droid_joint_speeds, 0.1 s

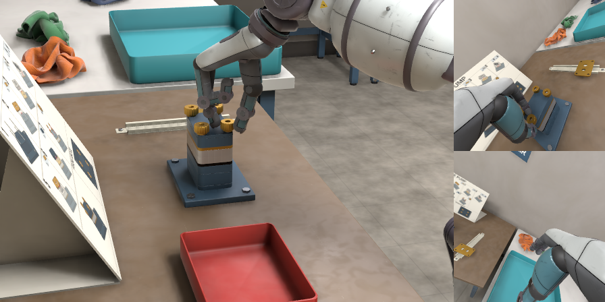R joints 29 106 -4 127 85 -58 42, 545 -429 445, 0 0 -100, 100 0 0, 119, tips 21 -14 152, 30 130 154, 6 130 155. L joints 55 50 -46 111 50 -65 20, 682 201 135, 0 -1 -100, -89 46 0, 11, tips 20 -35 154, 24 -79 155, 9 -55 81. Torso joints 524. Camera 837 1342 585, -12 -91 -40, -99 13 1

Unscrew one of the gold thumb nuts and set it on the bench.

[-0.01, 0.00, 0.01, 0.00, 0.00, 0.00, 0.00, 0.00, 0.000, 0.000, 0.000, 0.000, 0.000, 0.000, 0.000, 0.000, 0.000, 0.00, -0.01, 0.00, 0.00, -0.04, -0.01, 0.01, 0.87, 0.002, 0.022, -0.005, -0.005, -0.019, 0.000, 0.000, 0.003, 0.022, 0.000]
